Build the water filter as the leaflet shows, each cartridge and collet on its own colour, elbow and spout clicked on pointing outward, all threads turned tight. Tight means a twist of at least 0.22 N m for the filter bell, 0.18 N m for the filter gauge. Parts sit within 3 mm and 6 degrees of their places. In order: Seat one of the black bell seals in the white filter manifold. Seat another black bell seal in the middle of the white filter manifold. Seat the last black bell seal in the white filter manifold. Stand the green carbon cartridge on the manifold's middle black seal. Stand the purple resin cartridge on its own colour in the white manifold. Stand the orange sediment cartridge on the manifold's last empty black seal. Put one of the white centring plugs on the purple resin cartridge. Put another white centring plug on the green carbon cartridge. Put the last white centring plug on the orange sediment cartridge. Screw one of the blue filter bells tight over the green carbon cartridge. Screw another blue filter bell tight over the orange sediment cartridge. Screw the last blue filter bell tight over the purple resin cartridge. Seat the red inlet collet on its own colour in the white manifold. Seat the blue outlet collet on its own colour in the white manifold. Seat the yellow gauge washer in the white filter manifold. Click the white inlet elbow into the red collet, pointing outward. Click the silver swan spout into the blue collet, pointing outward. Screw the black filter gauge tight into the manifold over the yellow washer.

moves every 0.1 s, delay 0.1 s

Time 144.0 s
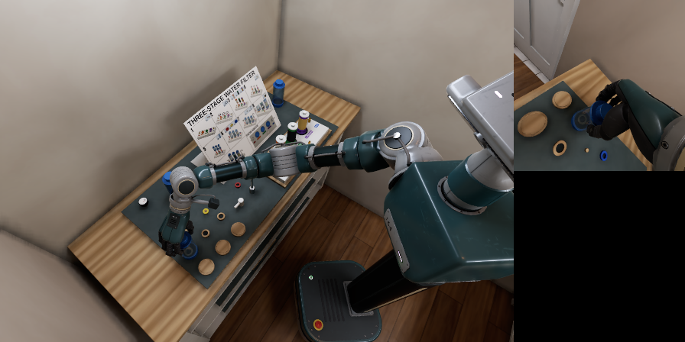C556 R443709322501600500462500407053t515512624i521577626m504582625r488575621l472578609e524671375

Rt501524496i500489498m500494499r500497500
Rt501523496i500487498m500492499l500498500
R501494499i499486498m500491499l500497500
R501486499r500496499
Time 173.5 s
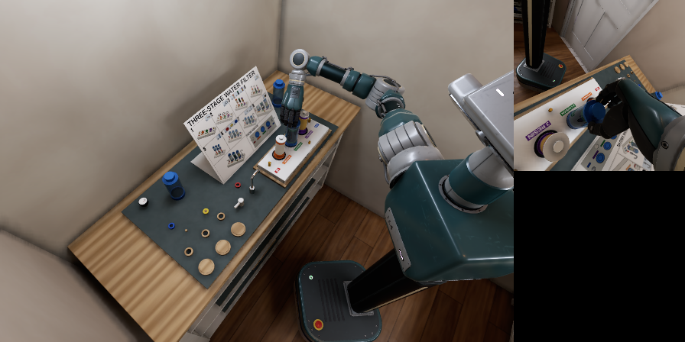C556 R538694444500600500489500401046t515516624i521578625m504578626r487578621l472579609e605649427

R501499498501441500500t500501500r500499500l500498500
R501499499500441501500t500506500i500494501r500494500l500493500e473467508
R501499499500441500500t500512500i500489501r500488500l501487500e478467506
R501500498500457500500t500512500i500488500r500488500l501487500
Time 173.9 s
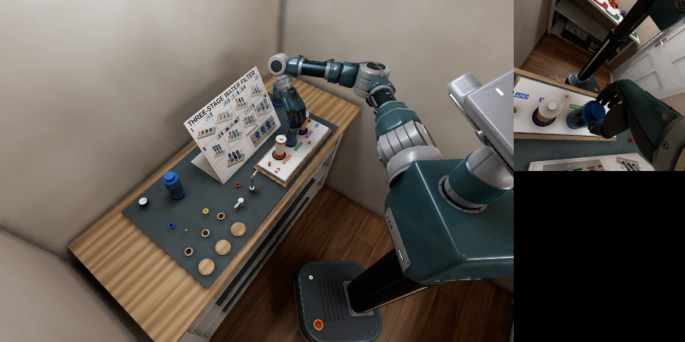C556 R537693444500600500565500424044t515518625i521577625m504578626r487576621l472577609e593636432

R500500498500479500500t500511500i500496500r500488500l500489500
Rt499506498i500494498m500497499r500501500l500502500
Rt499506497r500503500
Rt499510497i500490498m500493499r500501500l500502500
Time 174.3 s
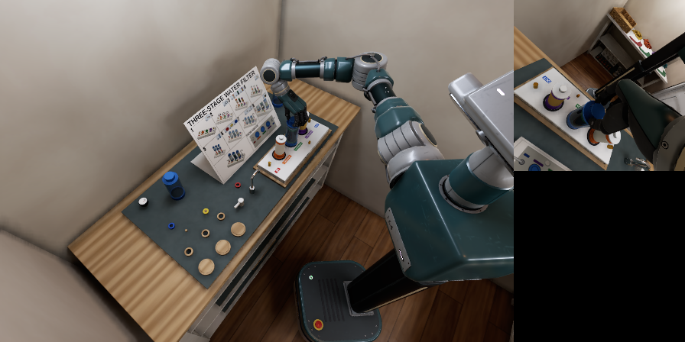C556 R537693444501600500589499455034t517525625i521571626m504577625r487563622l472564609e589631432

Rt500511498
Rt500512498
R501500499500507501500t500514497i499490498m500498500
R501500498500525501500t500515497i499489498
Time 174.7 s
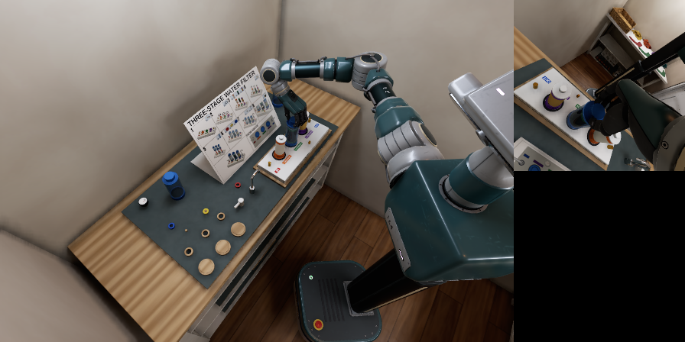C556 R537693444501600500589499454030t516525624i522569626m504571624r487564622l472566609e589631432

R501501498500544501500t501516496i499489497m500498500
R501501498500554500500t502517495i499488497m500497499
R501501498500556500500
R500501498500556501500t503519495i499487497e530526492
